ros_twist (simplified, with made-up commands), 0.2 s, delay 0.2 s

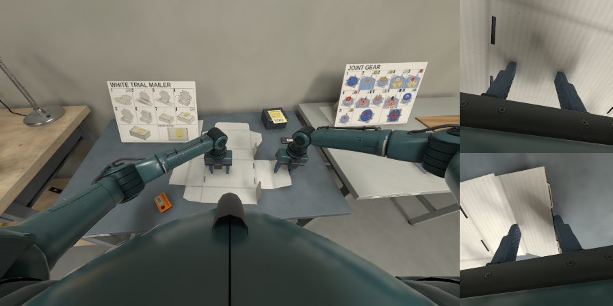R 482 -234 33, 0 10 -100, -4 -99 -10, 51. L 493 47 15, 0 0 -100, -1 -100 0, 60. Base. Head 0 50. Camera 104 0 602, 65 0 -76, 0 -100 0

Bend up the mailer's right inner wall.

right_twist: {linear: {x: 0.001, y: 0.055, z: 0.011}, angular: {x: -0.24, y: 0.01, z: -0.02}}
right_gripper: {position: 0.012}
left_twist: {linear: {x: 0.000, y: 0.000, z: 0.000}, angular: {x: 0.00, y: 0.00, z: 0.00}}
left_gripper: {position: 0.060}
cmd_vel: {linear: {x: 0.000, y: 0.000}, angular: {z: 0.00}}
head: {pan: 0.00, tilt: 0.00}
